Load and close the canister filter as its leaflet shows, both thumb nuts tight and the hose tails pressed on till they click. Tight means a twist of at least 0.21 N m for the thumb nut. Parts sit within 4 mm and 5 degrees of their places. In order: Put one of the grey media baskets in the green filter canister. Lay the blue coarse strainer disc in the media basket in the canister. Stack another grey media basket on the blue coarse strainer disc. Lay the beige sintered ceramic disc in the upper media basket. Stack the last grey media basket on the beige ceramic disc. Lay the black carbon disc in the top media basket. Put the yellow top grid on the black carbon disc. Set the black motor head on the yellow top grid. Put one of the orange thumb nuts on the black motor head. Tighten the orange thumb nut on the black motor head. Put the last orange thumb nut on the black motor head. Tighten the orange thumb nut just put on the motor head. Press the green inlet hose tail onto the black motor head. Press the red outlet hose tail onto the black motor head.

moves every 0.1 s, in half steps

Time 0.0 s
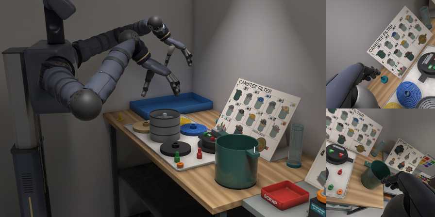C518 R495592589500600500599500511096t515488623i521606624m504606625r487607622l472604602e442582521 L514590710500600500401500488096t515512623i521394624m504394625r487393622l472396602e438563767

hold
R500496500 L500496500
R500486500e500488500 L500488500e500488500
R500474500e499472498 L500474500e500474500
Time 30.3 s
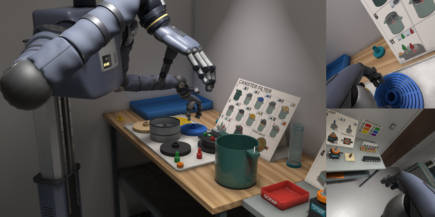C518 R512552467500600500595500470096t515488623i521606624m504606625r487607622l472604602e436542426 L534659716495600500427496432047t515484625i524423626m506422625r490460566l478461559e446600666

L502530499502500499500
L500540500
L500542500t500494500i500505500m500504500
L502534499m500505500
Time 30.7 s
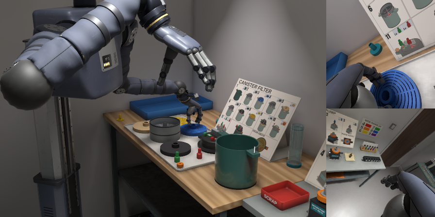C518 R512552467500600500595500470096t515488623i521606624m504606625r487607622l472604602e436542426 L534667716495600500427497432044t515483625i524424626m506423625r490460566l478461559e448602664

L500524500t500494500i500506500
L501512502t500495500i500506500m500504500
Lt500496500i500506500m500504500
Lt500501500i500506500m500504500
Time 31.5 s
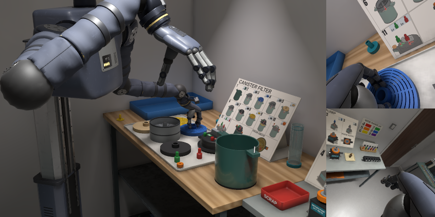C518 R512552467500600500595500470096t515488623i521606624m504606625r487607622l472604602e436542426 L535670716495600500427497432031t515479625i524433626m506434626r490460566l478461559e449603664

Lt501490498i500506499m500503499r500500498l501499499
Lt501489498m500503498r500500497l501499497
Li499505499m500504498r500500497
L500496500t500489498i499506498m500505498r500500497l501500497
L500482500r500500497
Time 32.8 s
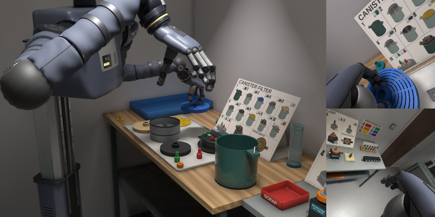C518 R512552467500600500595500470096t515488623i521606624m504606625r487607622l472604602e436542426 L537635708496600502416497446027t515476624i524435626m506433625r490459557l478459552e440592674

L517416431498522501500
L519426421500524500500t501485496r499499499
L523436413500526500500
L523448406498526501500
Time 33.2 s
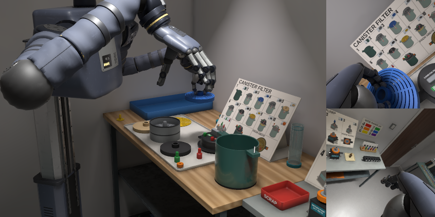C518 R512552467500600500595500470096t515488623i521606624m504606625r487607622l472604602e436542426 L541619691496600503408497462027t515476624i524435626m506433625r490458556l478459551e442588677

L524458402498526501500
L526466398498526501500e536486517
L527474395498526501500e542486518
L525484393500526500500e547488514
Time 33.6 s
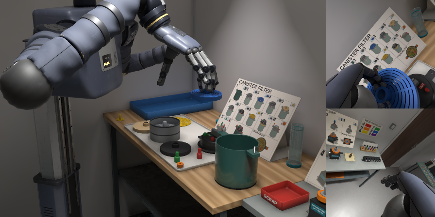C518 R512552467500600500595500470096t515488623i521606624m504606625r487607622l472604602e436542425 L547611669496600503402496481027t515476624i524435626m506433625r490458556l478459551e450585681

L525488393499526498500e553490512
L525494393497526500500
L527500392498526501500
L528504394500526500500
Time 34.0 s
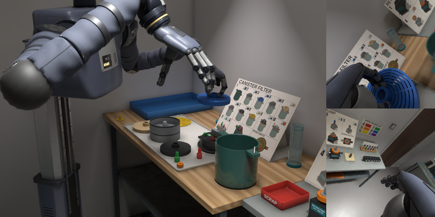C518 R512552467500600500595500470096t515488623i521606624m504606625r487607622l472604602e436542426 L552610645496600504400496501027t515476624i524435626m506433625r490458556l478459551e463583683

L528508394499526498500
L525514393497524500500
L525518393497524500500
L528520394499522498500
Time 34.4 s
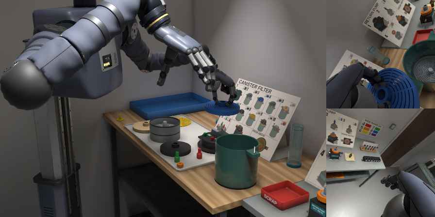C518 R512552467500600500595500470096t515488623i521606624m504606625r487607622l472604602e436542426 L558613622497600505402496519027t515476624i524435626m506433625r490458556l478459551e480582680

L528524394499522498500
L525528393497520500500
L524532397497518500500
L522534409499516498500
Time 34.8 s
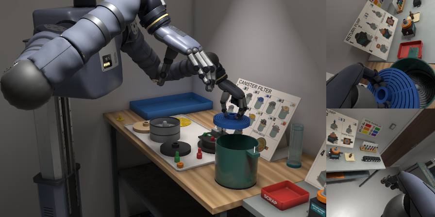C518 R512552467500600500595500470096t515488623i521606624m504606625r487607622l472604602e436542426 L564619600497600505406496534027t515476624i524435626m506433625r490458556l478459551e493592666

L519532427500512500500
L511526453500508500500
L506520475499504498500i498509497r500499500
L500512490499502498500
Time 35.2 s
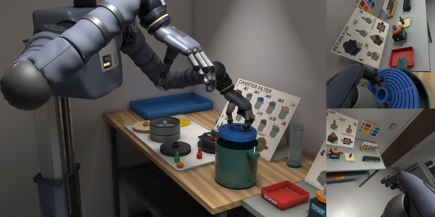C518 R512552466500600500595500470096t515488623i521606624m504606625r487607622l472604602e436542426 L567625588498600505408496540027t515476624i524435625m506433625r490458556l478459551e498597657

hold
hold
hold
L502512496
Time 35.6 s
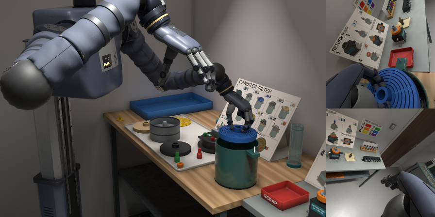C518 R512552467500600500595500470096t515488623i521606624m504606625r487607622l472604602e436542426 L567626588498600505409496540027t515476624i524435625m506433625r490457556l478459551e498597656

L502528496
L500546497
L499558498
L500566500
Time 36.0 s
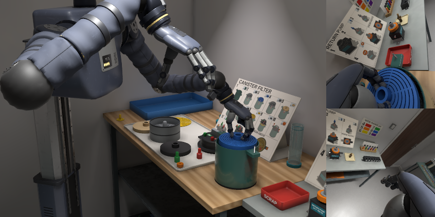C518 R512552467500600500595500470096t515488623i521606624m504606625r487607622l472604602e436542426 L567635587498600505409496540027t515476624i524435625m506433625r490457556l478459551e495599655

L500566500
L499566498
L500568500
L500568500
